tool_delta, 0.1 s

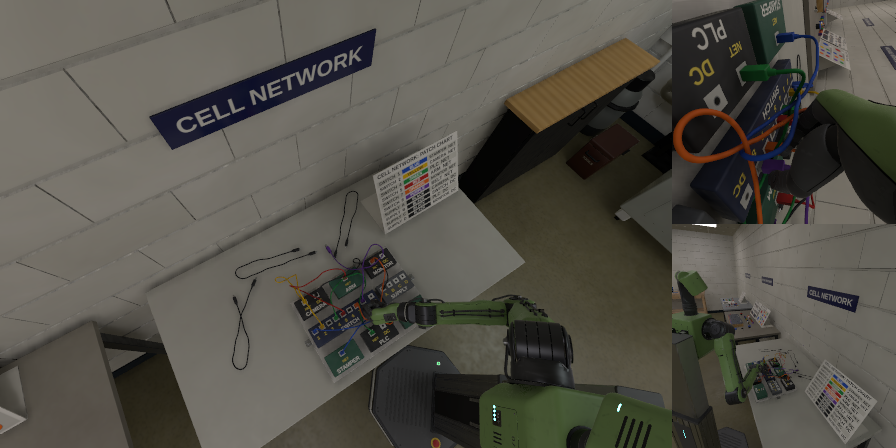R 148 1186 224, -42 67 61, -84 -4 -54, 10, tips 15 29 124, 15 64 125, 6 44 74, -10 40 66. Base. Camera 2116, 2 91 42, 100 -2 0

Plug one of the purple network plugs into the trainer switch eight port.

R501501517501499501501t500500500i500500500m500500500r500500500 B500500500
